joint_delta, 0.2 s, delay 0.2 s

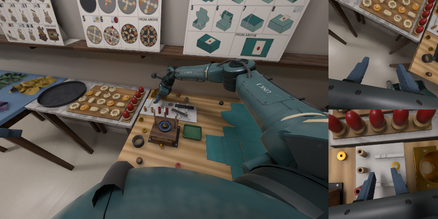R joints 87 28 -111 56 -57 51 -53, 633 -165 70, 19 42 -89, 92 -39 1, 35. L joints 44 90 -25 131 -90 77 25, 395 325 281, 48 -15 -86, -30 -95 0, 63. Torso joints 441. Base. Head -20 46. Camera 105 -27 530, 66 -24 -72, -34 -94 0

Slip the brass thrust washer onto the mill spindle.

R463504513445514460523500 B500500500 E500500
